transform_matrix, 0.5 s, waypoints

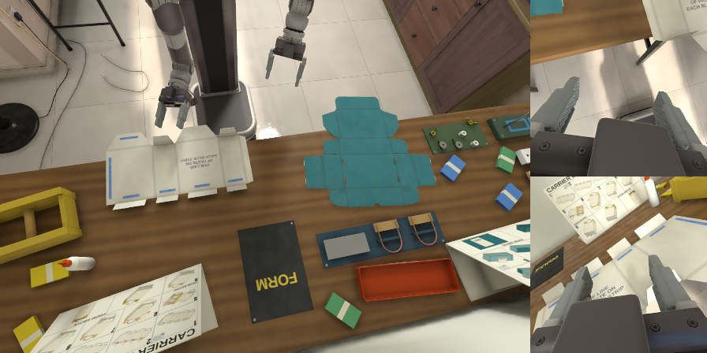R 485 -202 107, 94 -33 -12, -35 -89 -28, 72. L 404 203 168, 52 -25 -82, -43 -90 1, 94. Base. Camera 980 -34 907, -30 14 -94, 20 98 8
right matrix: 0.013 -0.353 0.935 0.485 -0.306 -0.892 -0.333 -0.202 0.952 -0.282 -0.120 0.107; gripper: 0.072
left matrix: 0.740 -0.430 0.517 0.404 -0.347 -0.903 -0.254 0.203 0.576 0.009 -0.817 0.168; gripper: 0.094
base: 0.000 0.000 0.000

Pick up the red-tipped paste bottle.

right matrix: -0.457 -0.228 0.860 0.519 -0.854 -0.159 -0.496 -0.209 0.250 -0.961 -0.122 0.126
left matrix: 0.740 -0.430 0.517 0.404 -0.346 -0.903 -0.255 0.203 0.577 0.010 -0.817 0.168
